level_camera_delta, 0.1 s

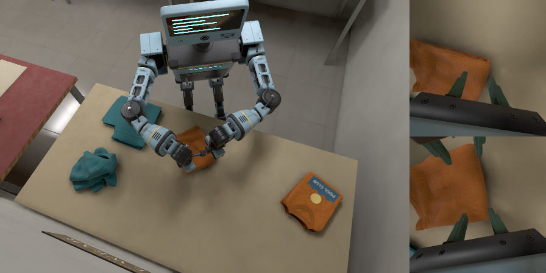R -107 1164 437, 9 98 15, 46 9 -88, 46. L 1 1165 494, -16 99 3, 47 10 -88, 47. Base. Camera 1239, -3 89 45, 100 3 0

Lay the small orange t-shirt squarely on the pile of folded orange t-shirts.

R504501492500500500500 L503501493500500501500 B500500500
